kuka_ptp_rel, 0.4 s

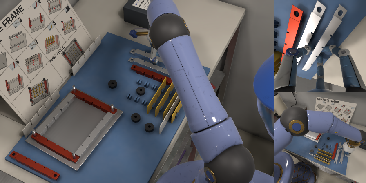R joints 33 57 -28 70 28 59 26, 450 -435 829, 0 0 -100, 0 -100 0, 28, tips 0 -27 147, 17 10 146, -17 10 146. Torso joints 503. Base. Camera 6 505 1912, 31 -55 -78, -88 -48 -2

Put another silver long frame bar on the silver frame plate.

PTP_REL {A1 -0.04, A2 -0.07, A3 -0.01, A4 0.12, A5 0.00, A6 -0.06, A7 -0.02}
GRIP(0.0)
SET_thumb({thumb_x 0.0, thumb_y 15.1, thumb_z -6.5})
SET_index({index_x -15.8, index_y -9.4, index_z -8.0})
SET_middle({middle_x 15.8, middle_y -9.2, middle_z -9.5})
